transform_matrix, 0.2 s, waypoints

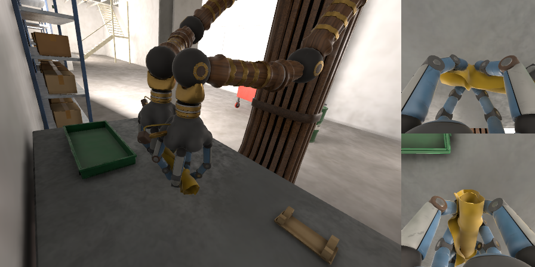R 697 10 886, 0 0 -100, -73 69 0, 8, tips 0 -13 176, 12 3 175, 2 14 176, -12 -3 174. L 696 143 887, 0 0 -100, 73 -69 0, 36, tips 0 31 178, 25 11 177, -8 -25 178, -27 -7 178. Base. Camera 939 468 1199, -61 -68 -40, -77 63 11
right matrix: -0.689 -0.725 0.003 0.697 -0.725 0.689 -0.003 0.010 0.000 -0.004 -1.000 0.886; gripper: 0.008; thumb: 0.000 -0.013 0.176; index: 0.012 0.003 0.175; middle: 0.002 0.014 0.176; ring: -0.012 -0.003 0.174
left matrix: 0.688 0.725 -0.002 0.696 0.725 -0.688 0.000 0.143 -0.001 -0.002 -1.000 0.887; gripper: 0.036; thumb: 0.000 0.031 0.178; index: 0.025 0.011 0.177; middle: -0.008 -0.025 0.178; ring: -0.027 -0.007 0.178
base: 0.000 0.000 0.000

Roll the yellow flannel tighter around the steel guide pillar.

right matrix: -0.693 -0.721 0.001 0.670 -0.721 0.693 -0.002 0.010 0.001 -0.002 -1.000 0.877; gripper: 0.000; thumb: 0.000 -0.003 0.170; index: -0.006 0.000 0.165; middle: 0.000 -0.004 0.165; ring: 0.002 0.000 0.165
left matrix: 0.695 0.719 -0.002 0.670 0.719 -0.695 0.003 0.144 0.000 -0.003 -1.000 0.878; gripper: 0.021; thumb: 0.000 0.017 0.171; index: 0.007 0.000 0.167; middle: 0.000 -0.003 0.166; ring: -0.004 0.000 0.166
